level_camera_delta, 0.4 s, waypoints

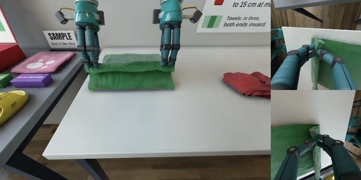R 95 147 315, 0 93 -36, 2 -36 -93, 0, tips 0 -9 145, 12 7 147, -12 9 147. L -128 149 309, -1 93 -36, -1 36 93, 0, tips 0 8 145, 12 -8 146, -12 -8 147. Base. Head 0 40. Camera 1048, 0 64 77, 100 0 0

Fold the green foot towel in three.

R500520520493500500499t500525487i500480490m500479490 L499520520494500500501t500476486i500518491m500518491 B500500500
